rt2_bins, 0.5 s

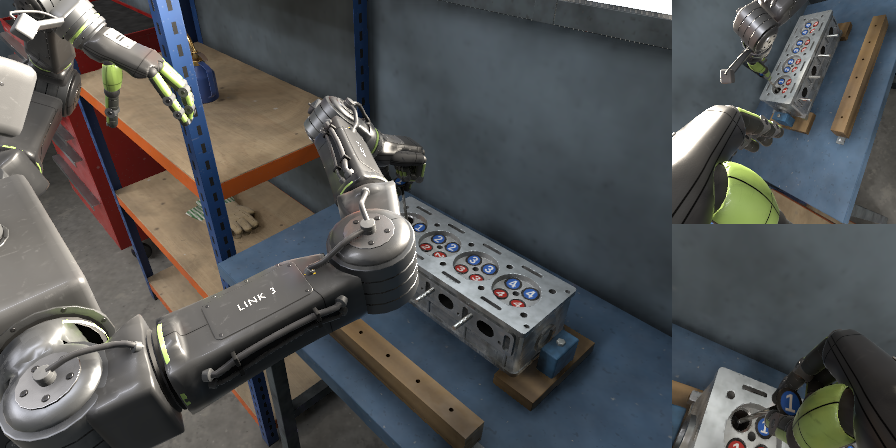R 633 -29 195, 19 -1 -98, 97 -18 19, 0, tips 15 36 124, 16 56 126, 6 44 64, -10 42 58, -22 41 52. L 294 190 372, -1 -1 -100, -77 63 0, 96, tips 15 12 123, 21 -106 124, 4 -106 125, -13 -107 122, -28 -104 102. Base. Camera 75 -607 718, 46 66 -60, 79 -61 -6

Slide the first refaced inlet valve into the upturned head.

0 128 128 125 128 128 128 255 128 128 128 128 128 128 128 128 128 128 128 128 128 128 128 128 128 128 128 128 128 0 128 128 128 128 128 128 128 128 128 128 128 128 128 128 128 128 128 128
